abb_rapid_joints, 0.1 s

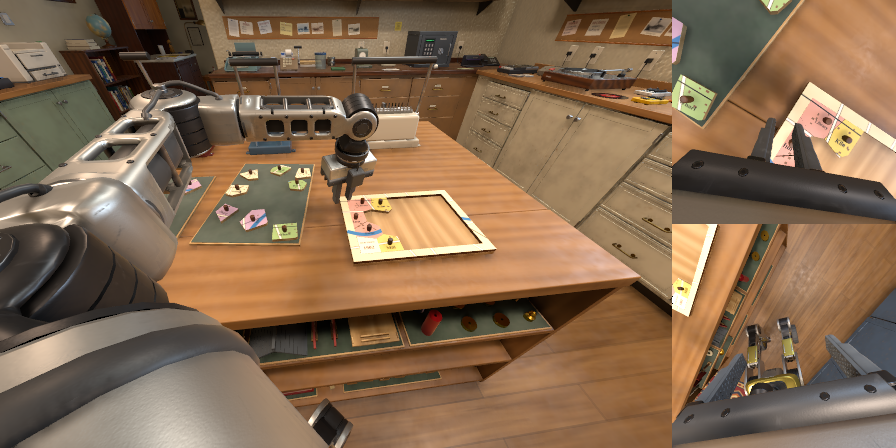R joints 152 40 -109 108 -40 99 -116, 306 -153 331, 0 0 -100, 0 -100 0, 110. L joints 97 56 -98 97 79 -91 -75, 488 333 78, 12 24 -96, 90 -44 0, 24. Torso joints 296. Base. Head 38 41. Camera 106 52 398, 59 47 -66, 62 -78 0
T_ROB_R: MoveAbsJ [151.5,40.2,-108.7,107.7,-39.9,99.4,-116.2], vmax, fine, tool0;
T_ROB_R: g_MoveTo 110.0;
T_ROB_L: MoveAbsJ [97.0,55.8,-97.8,97.1,78.8,-91.4,-74.8], vmax, fine, tool0;
T_ROB_L: g_MoveTo 24.4;
Set_torso [296.5];
Set_base [0.0,0.0,0.0];
Set_head [38.3,41.1];

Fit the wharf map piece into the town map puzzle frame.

T_ROB_L: MoveAbsJ [97.5,66.0,-97.4,107.7,77.9,-90.7,-82.8], vmax, fine, tool0;
